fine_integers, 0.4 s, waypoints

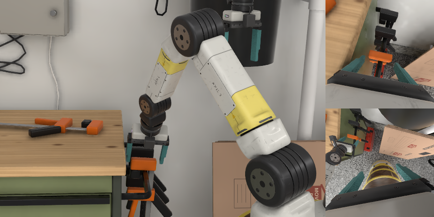R 510 -58 1276, 0 0 -100, 0 -100 0, 110. L 707 151 923, 47 -16 -87, -44 -89 -8, 99. Camera -753 1002 1566, 82 -51 -27, -52 -85 3
50968,-5821,127609,31408,1,-24,11000,70715,15102,92306,29084,-7114,7995,9900

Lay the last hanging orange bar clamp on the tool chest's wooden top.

50952,-5812,127612,31411,1,-17,11000,73131,14278,88018,29082,-7115,8044,9900
